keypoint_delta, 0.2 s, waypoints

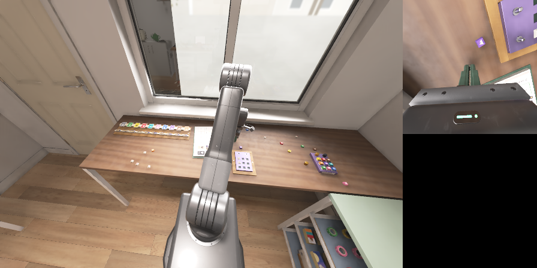R 242 707 662, 0 100 0, -43 0 -90, 3. Base. Camera 739, 0 70 71, 100 0 0

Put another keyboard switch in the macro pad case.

R500477483496500496501500503 B500500500
